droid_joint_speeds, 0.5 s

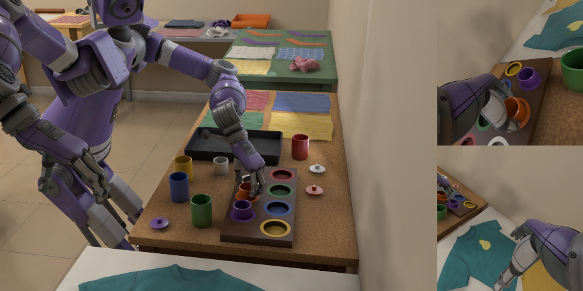R joints 49 141 -71 86 3 53 102, 228 -637 1119, 0 0 -100, 100 0 0, 96, tips 15 -12 123, 21 106 124, 4 106 125, -13 107 122. L joints 95 7 -91 89 41 -61 51, 489 -159 850, 0 0 -100, -76 65 0, 43, tips 14 -16 124, 24 -74 125, 6 -74 125, -10 -43 56. Torso joints 425. Base. Camera 613 -1281 1541, -16 88 -44, 99 17 -2

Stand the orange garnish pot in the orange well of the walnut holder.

[0.00, 0.00, 0.00, 0.00, 0.00, 0.00, 0.00, 0.00, 0.000, 0.000, 0.000, 0.000, 0.000, 0.000, 0.000, 0.000, 0.000, 0.000, 0.000, 0.000, -0.01, 0.00, 0.00, -0.01, -0.01, 0.00, 0.00, 0.51, -0.004, 0.032, 0.004, 0.001, -0.017, 0.002, 0.000, -0.016, 0.003, 0.000, 0.000, 0.000, 0.000, 0.000, 0.000, 0.000]
